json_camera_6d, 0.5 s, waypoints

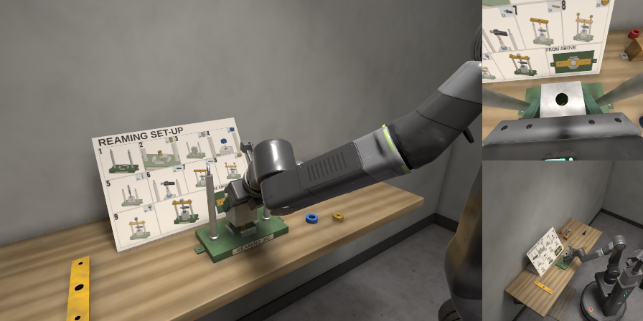R -6 112 685, -31 48 82, 87 -20 45, 64. Base. Camera 435, -4 -94 -35
{"arm": {"position": [-0.006, 0.112, 0.685], "rotation": [-0.384, -0.852, 0.357, 0.869, -0.203, 0.451], "gripper": 0.064}, "base": [0.000, 0.000, 0.000]}

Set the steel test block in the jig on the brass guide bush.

{"arm": {"position": [-0.004, 0.117, 0.687], "rotation": [-0.383, -0.855, 0.350, 0.869, -0.206, 0.450], "gripper": 0.054}, "base": [0.000, 0.000, 0.000]}
